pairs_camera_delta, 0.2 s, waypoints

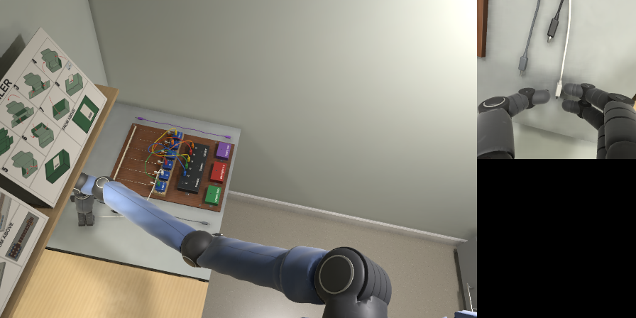R -630 231 1601, -19 55 82, 12 84 -53, 20, tips 0 -22 159, 15 20 160, -15 20 160. Base. Camera 1557, 12 -54 -83

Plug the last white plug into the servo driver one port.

position x=+3 y=+2 z=+2 grip=-1 thumb thumb_x=+0 thumb_y=+0 thumb_z=+0 index index_x=+0 index_y=+0 index_z=+0 middle middle_x=+0 middle_y=+0 middle_z=+0 | base forward=+0 left=+0 turn_left=+0.0
